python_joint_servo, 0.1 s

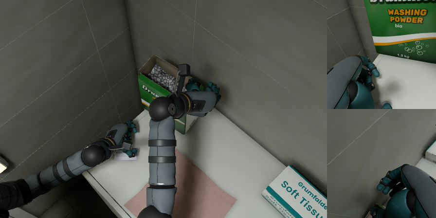R joints 82 -7 -53 47 19 -74 126, 693 48 298, 59 56 -58, 52 -82 -26, 34, tips 15 23 124, 21 72 126, 4 71 126, -12 72 122, -28 74 109. L joints 10 14 -20 110 -10 -77 79, 498 147 41, 34 -32 -88, -70 -72 -1, 36, tips 15 -11 112, 16 -82 113, 6 -43 74, -10 -40 66, -22 -39 59. Torso joints 736. Camera 270 -255 1166, 30 33 -89, 71 -71 -3
right.servo_j([1.430, -0.118, -0.924, 0.814, 0.333, -1.287, 2.194])
right.gripper.move(0.034)
right.move_thumb(0.015, 0.023, 0.124)
right.move_index(0.021, 0.072, 0.126)
right.move_middle(0.004, 0.071, 0.126)
right.move_ring(-0.012, 0.072, 0.122)
right.move_little(-0.028, 0.074, 0.109)
left.servo_j([0.179, 0.246, -0.357, 1.922, -0.175, -1.351, 1.372])
left.gripper.move(0.036)
left.move_thumb(0.015, -0.011, 0.112)
left.move_index(0.016, -0.082, 0.113)
left.move_middle(0.006, -0.043, 0.074)
left.move_ring(-0.010, -0.040, 0.066)
left.move_little(-0.022, -0.039, 0.059)
torso.move(0.736)

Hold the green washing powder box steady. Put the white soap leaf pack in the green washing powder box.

right.servo_j([1.430, -0.118, -0.924, 0.816, 0.333, -1.288, 2.195])
right.move_index(0.021, 0.071, 0.126)
right.move_little(-0.027, 0.074, 0.109)
left.servo_j([0.134, 0.262, -0.349, 1.973, -0.177, -1.355, 1.373])
left.move_thumb(0.015, -0.011, 0.113)
left.move_little(-0.022, -0.040, 0.059)
